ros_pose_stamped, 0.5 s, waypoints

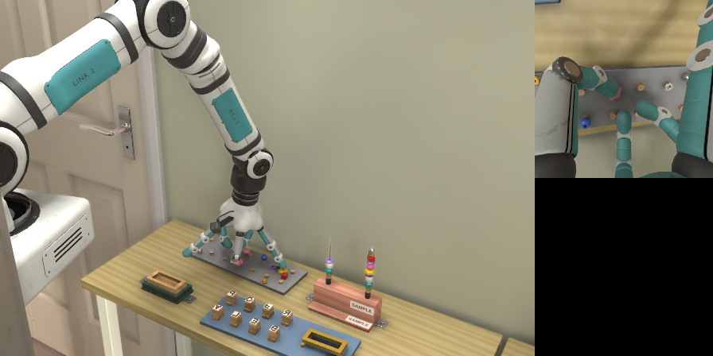R 556 -204 41, 0 19 -98, 95 31 6, 29, tips 0 -23 132, 108 -35 134, 13 18 132, -13 19 132, -111 -37 131. Base. Camera -585 -613 832, 86 25 -44, 28 -96 0
pose: {position: {x: 0.5560, y: -0.2044, z: 0.0408}, orientation: {x: -0.581, y: -0.808, z: -0.079, w: 0.056}}
gripper: {position: 0.0291}
thumb: {thumb_x: 0.0000, thumb_y: -0.0228, thumb_z: 0.1322}
index: {index_x: 0.1078, index_y: -0.0352, index_z: 0.1337}
middle: {middle_x: 0.0130, middle_y: 0.0179, middle_z: 0.1322}
ring: {ring_x: -0.0132, ring_y: 0.0185, ring_z: 0.1323}
little: {little_x: -0.1108, little_y: -0.0367, little_z: 0.1307}
base: {forward: 0.0000, left: 0.0000, turn_left: 0.000}

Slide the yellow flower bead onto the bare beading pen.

pose: {position: {x: 0.5551, y: -0.2431, z: 0.0635}, orientation: {x: -0.780, y: -0.623, z: -0.041, w: 0.049}}
gripper: {position: 0.0293}
thumb: {thumb_x: 0.0000, thumb_y: -0.0230, thumb_z: 0.1322}
index: {index_x: 0.1119, index_y: -0.0365, index_z: 0.1296}
middle: {middle_x: 0.0130, middle_y: 0.0180, middle_z: 0.1321}
ring: {ring_x: -0.0132, ring_y: 0.0186, ring_z: 0.1322}
little: {little_x: -0.1129, little_y: -0.0369, little_z: 0.1290}
base: {forward: -0.0002, left: 0.0002, turn_left: 0.000}
